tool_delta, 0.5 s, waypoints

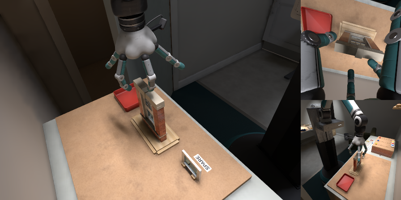R -59 311 443, -1 100 6, -16 5 -98, 91, tips 0 -59 147, 110 -35 132, 30 41 147, -30 41 147, -110 -36 132. Camera 551, -8 67 74, 99 11 0

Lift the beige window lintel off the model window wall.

R507508502498502541468t500519500i503499497m491487500r509487500l497499497
